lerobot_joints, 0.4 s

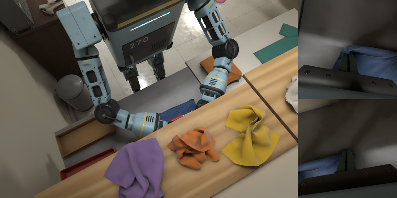R joints 61 16 -71 70 30 -67 57, 575 -99 22, 43 -1 -90, 0 -100 1, 2. L joints 62 17 -74 76 34 -72 58, 540 87 25, 36 0 -93, -2 -100 -1, 3. Torso joints 498. Base. Camera 610 -234 1045, -35 13 -93, 47 88 -6
{"right_j1.pos": 61.2, "right_j2.pos": 15.8, "right_j3.pos": -71.0, "right_j4.pos": 70.1, "right_j5.pos": 29.5, "right_j6.pos": -66.5, "right_j7.pos": 56.6, "right_grip.pos": 2, "left_j1.pos": 61.7, "left_j2.pos": 17.1, "left_j3.pos": -73.5, "left_j4.pos": 76.0, "left_j5.pos": 34.0, "left_j6.pos": -71.9, "left_j7.pos": 58.3, "left_grip.pos": 2, "t1.pos": 498.3, "forward.pos": 0.0, "left.pos": 0.0, "turn_left.pos": 0.0}

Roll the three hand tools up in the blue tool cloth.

{"right_j1.pos": 61.2, "right_j2.pos": 15.8, "right_j3.pos": -71.0, "right_j4.pos": 70.0, "right_j5.pos": 29.5, "right_j6.pos": -66.5, "right_j7.pos": 56.6, "right_grip.pos": 3, "left_j1.pos": 61.7, "left_j2.pos": 17.2, "left_j3.pos": -73.5, "left_j4.pos": 76.1, "left_j5.pos": 34.0, "left_j6.pos": -72.0, "left_j7.pos": 58.3, "left_grip.pos": 22, "t1.pos": 498.3, "forward.pos": 0.1, "left.pos": 0.0, "turn_left.pos": 0.0}
